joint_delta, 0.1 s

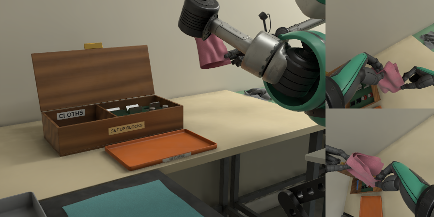R joints 149 39 -139 115 151 0 72, 539 21 246, 0 98 -20, 90 -9 -43, 0, tips 15 39 126, 25 50 126, 8 52 126, -10 43 56, -22 42 51. L joints 129 29 -89 75 94 -83 52, 592 68 336, -11 -19 -98, -99 1 11, 0, tips 17 -42 123, 23 -57 124, 6 -56 124, -10 -43 56, -22 -42 51. Torso joints 202. Base. Camera -514 946 434, 82 -50 -27, -52 -85 -1

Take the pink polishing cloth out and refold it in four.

R523485503477461413648500t502524490i496488495m498490495r500500500l501500500 L495465484432522497467499t500487494i499508497m499507496r499500500l500500500 B500500500
